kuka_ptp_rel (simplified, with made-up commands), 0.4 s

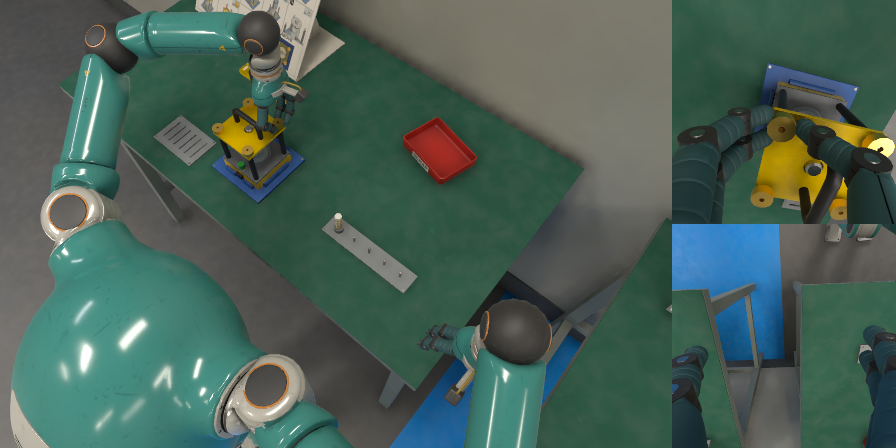R joints 115 127 -55 119 122 -108 -61, 322 -427 203, 1 1 -100, 0 100 1, 126, tips 0 -75 146, 12 74 147, -12 74 147. L joints 131 68 -73 100 -71 100 -107, 509 163 153, 0 0 -100, -98 -18 0, 17, tips 0 18 146, 12 -17 147, -12 -16 147. Torso joints 322. Base. Camera 97 -376 968, 33 31 -89, 65 -76 -2

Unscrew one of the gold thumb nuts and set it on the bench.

R: PTP_REL {A1 -0.07, A2 0.07, A3 -0.20, A4 0.12, A5 -0.07, A6 0.21, A7 -0.07}
L: PTP_REL {A1 2.42, A2 0.13, A3 -3.64, A4 -0.25, A5 1.20, A6 -1.83, A7 40.62}
L: GRIP(0.0)
L: SET_thumb({thumb_x 0.0, thumb_y -10.9, thumb_z -7.0})
L: SET_index({index_x 0.0, index_y 12.6, index_z -4.8})
L: SET_middle({middle_x 0.0, middle_y 10.7, middle_z -4.3})
SET_torso({t1 1.1})
